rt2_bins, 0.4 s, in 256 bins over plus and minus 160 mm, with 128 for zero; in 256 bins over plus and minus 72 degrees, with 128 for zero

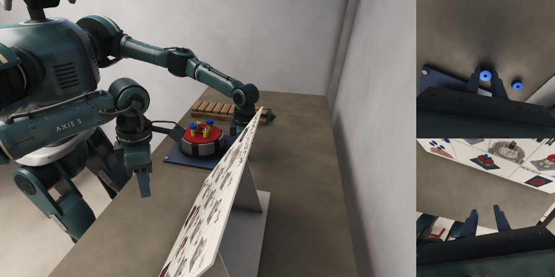R 448 -257 137, -1 0 -100, 49 -87 0, 35. L 611 82 19, 0 0 -100, 24 -97 0, 23. Base. Camera 723 -650 531, -26 81 -52, 96 28 -3

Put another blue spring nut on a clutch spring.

0 128 128 128 128 128 128 174 116 128 162 128 128 152 255 128 128 128
